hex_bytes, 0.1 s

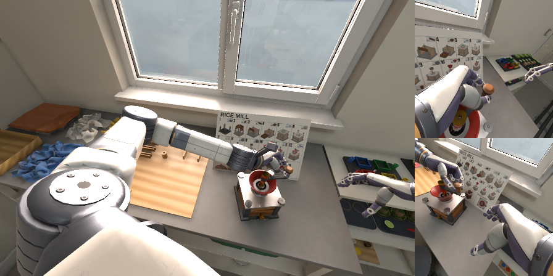R 468 531 278, -43 90 -7, -17 0 99, 88, tips 15 -4 125, 21 98 125, 4 98 125, -13 99 122, -28 99 105. L 290 541 388, 72 61 -34, -40 -3 -92, 7, tips 16 -31 124, 16 -60 125, 6 -45 62, -10 -43 56, -22 -42 51. Base. Camera 754, 0 69 72, 100 0 0

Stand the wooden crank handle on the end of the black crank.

8008008008008008001748008008008008008008008008008008008008008008007E67FF812800800800FFF800800800800800800800800800800800800800800800800800800
